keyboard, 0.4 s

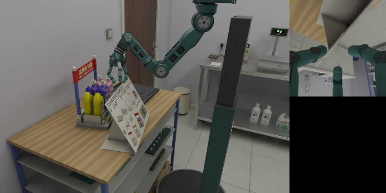R -133 415 1142, 12 84 -53, 95 -25 -17, 44, tips 0 -31 152, 26 15 152, -26 15 152. Base. Camera 718, 1 41 91, 100 -2 0

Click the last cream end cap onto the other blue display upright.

> a17 r70 w2 i1 q1 j11 z5
